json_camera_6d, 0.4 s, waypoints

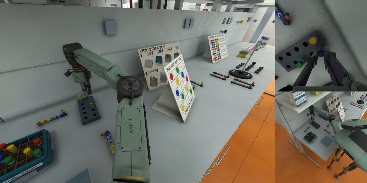R -307 7 663, 0 82 57, 0 -57 82, 17. Base. Camera 453, 0 -82 -57
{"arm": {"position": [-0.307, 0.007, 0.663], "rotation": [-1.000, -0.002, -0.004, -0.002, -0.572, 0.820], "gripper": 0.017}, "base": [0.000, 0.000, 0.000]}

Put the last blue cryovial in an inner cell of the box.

{"arm": {"position": [-0.307, -0.003, 0.656], "rotation": [-1.000, -0.003, -0.005, -0.002, -0.572, 0.820], "gripper": 0.011}, "base": [0.000, 0.000, 0.000]}
